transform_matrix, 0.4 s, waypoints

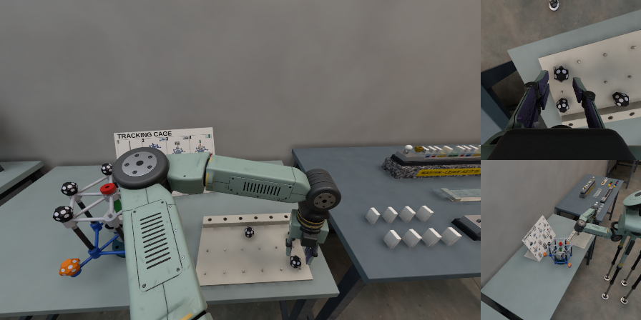R 476 -257 70, 0 0 -100, 45 89 0, 43. Base. Camera 242 -22 581, 81 -21 -55, -25 -97 0
matrix: -0.894 0.447 -0.005 0.476 0.447 0.894 0.003 -0.257 0.005 0.000 -1.000 0.070; gripper: 0.043
base: 0.000 0.000 0.000

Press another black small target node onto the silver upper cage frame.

matrix: -0.894 0.447 -0.005 0.476 0.447 0.894 0.002 -0.257 0.005 0.000 -1.000 0.030
